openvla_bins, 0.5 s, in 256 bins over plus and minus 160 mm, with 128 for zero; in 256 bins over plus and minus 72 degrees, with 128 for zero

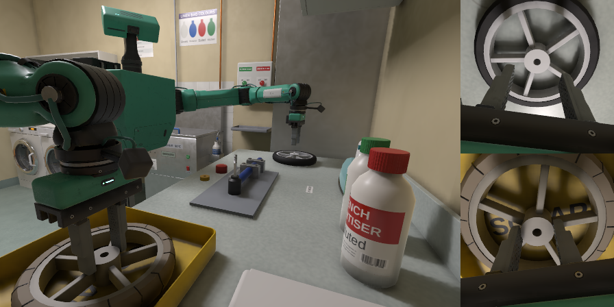R -174 136 304, -2 97 23, -38 21 -90, 37. L 285 -52 962, -2 98 22, -47 18 -86, 54. Base. Camera 248, 2 -97 -22

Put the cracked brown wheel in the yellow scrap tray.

128 126 128 128 128 128 126 128 128 128 128 128 128 126 128 128 128
